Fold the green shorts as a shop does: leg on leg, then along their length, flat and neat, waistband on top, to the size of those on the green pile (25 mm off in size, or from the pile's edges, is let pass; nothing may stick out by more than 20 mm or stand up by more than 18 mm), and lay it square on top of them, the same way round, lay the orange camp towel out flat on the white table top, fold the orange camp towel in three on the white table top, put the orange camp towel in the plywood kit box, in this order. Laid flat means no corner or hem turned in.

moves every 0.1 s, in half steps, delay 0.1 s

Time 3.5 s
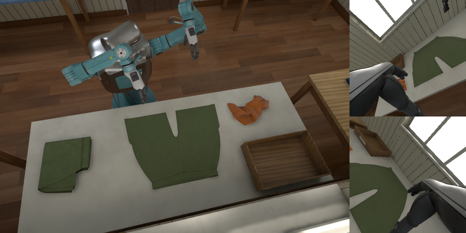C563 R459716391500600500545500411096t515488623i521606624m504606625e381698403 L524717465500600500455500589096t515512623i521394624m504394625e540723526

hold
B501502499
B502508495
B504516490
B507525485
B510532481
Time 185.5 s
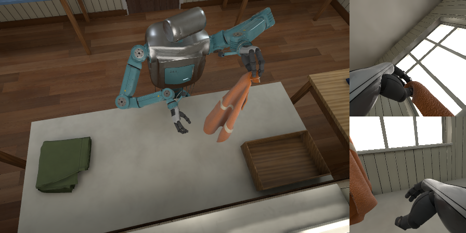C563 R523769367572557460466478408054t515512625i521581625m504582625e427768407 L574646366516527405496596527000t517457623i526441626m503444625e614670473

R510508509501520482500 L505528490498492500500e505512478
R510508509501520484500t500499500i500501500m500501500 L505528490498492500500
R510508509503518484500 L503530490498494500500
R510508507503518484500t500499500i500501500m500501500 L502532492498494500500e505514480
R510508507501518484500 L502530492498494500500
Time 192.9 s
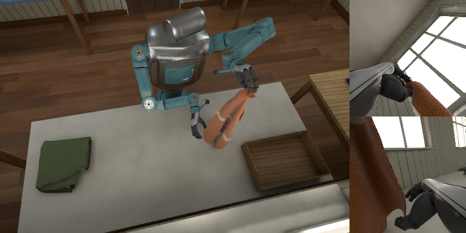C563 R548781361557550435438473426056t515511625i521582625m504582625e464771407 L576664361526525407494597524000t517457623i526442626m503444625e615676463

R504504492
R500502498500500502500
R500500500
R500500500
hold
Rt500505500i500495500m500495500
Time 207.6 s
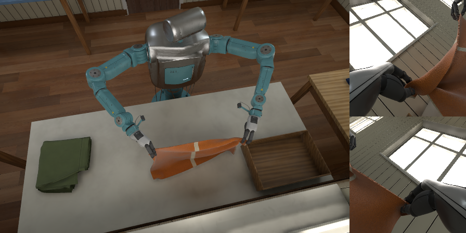C563 R477739318545571446547430447000t515540625i522550626m504550626e399715411 L596748340485580442525560576000t517458623i525442626m503446624e629707452

R489562559504492504500 L490550545512508495500
R487564561504492504500 L489548547510508495500
R487560563504490502500 L489546549510510497500
R487558563504490502500 L489546549512510497500
R487558563504490502500 L487544549512510497500
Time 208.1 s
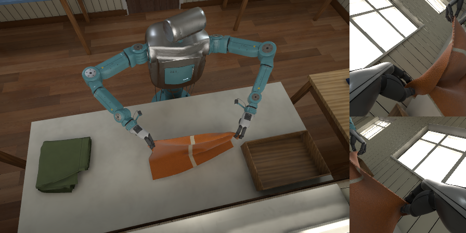C563 R473755334547574452553433448000t515540625i522550626m504550626e390725420 L593761353484585451534552579000t518458623i525442626m503446624e633709458

R486558565504490502500 L487542551512510497500
R488554565504490502500 L489542551512510495500
R489552563504490504500 L489538551510510495500
R489548563502492504500 L487536551510508497500
R489544561504492502500 L487532549510508497500
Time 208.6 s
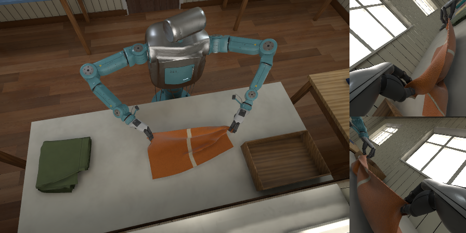C563 R469769351548577458559436451000t515540625i522550626m504550626e383730430 L590772367483590461542543580000t518458624i525442626m503446624e635708463

R489540559504492502500 L489530549512508497500
R489534557502492502500 L489528549512510497500
R489536559504492502500 L489528551510508497500
R489532559504492502500 L487524553508508496500
R491530560502492502500 L487522553508508496500
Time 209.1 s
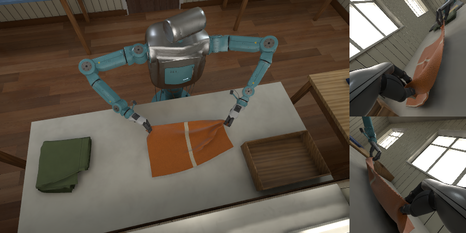C563 R466779367549579463564438454000t515540625i522550626m504550626e378731440 L587780381484594470549534580000t518458624i525443626m503446624e636706467

R491528558502492502500 L487522553508508496500
R491526554504492502500 L489520549508506496500
R491522548502494502500 L490516545508506496500
R492518544502494502500 L490512542508506496500t501472486
R492514538 L492510536506504498500
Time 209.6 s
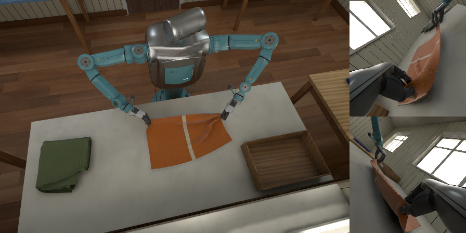C563 R463785381550580467567440457000t515540625i522550626m504550626e376729448 L584785394485596477555527579000t518458624i525443626m503447624e637704472

R494512532502496502500 L494508530506504498500
R497510524 L495508526
R497508520 L495506520
R497506516 L495504516
R499504510 L497502510
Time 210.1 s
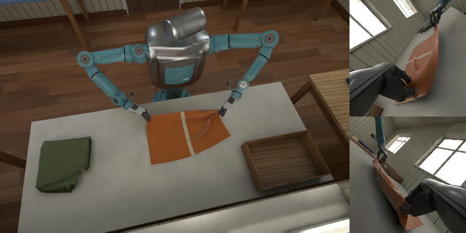C563 R462787388550581469569441457000t515540625i522550626m504550626e375727453 L582787401486597480557524579000t518459624i525443626m503447624e637703475

R500502504
hold
hold
hold
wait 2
R500506504500498500500
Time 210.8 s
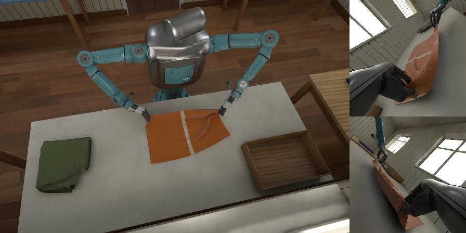C563 R461788389550581469569441457000t515540625i522550626m504550626e375727453 L582788402486597481557524579000t518459624i525443626m503447624e637703475

R498512506
R498516506500496500500
R496518508500496500500
R496520508500494500500
R496522508
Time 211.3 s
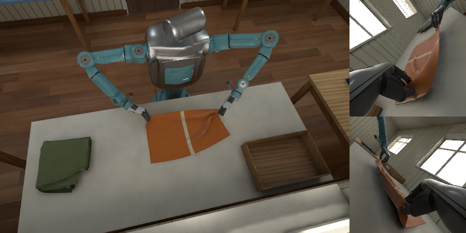C563 R461791390551581470570441459000t515540625i522550626m504550626e375728453 L582788402486597481557524579000t518459624i525443626m503447624e637703475

R496522508500496500500
R497520510500494500500
R498518508
R498514504i497479489
R498508502500498500500t502522490i498489495m500495496
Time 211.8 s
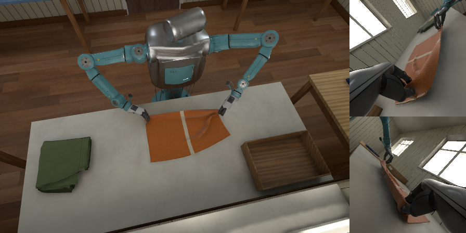C563 R460797392552581472571441462000t515540625i522550626m504550626e375729451 L582788402486597481557524579000t518459624i525443626m503447624e637703475

Rt501500497i499506499m500509499
Rt500485499i499517500m500516500
Rt500482500i499518500m501514500
Rt500482501i500516499m500514500
Rt500492500i500507499m500507499
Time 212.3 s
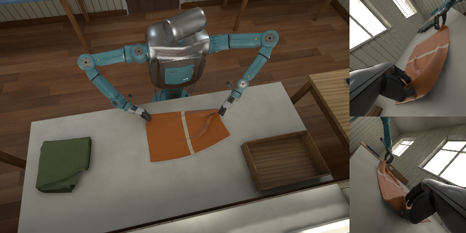C563 R460797392552581472572441463024t515527624i521567626m504565626e375729450 L582788402486597481557524579000t518459624i525443626m503447624e637703475

Rt500498500i500501500m500504500
hold
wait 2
R496500502
R490500503
R484500505
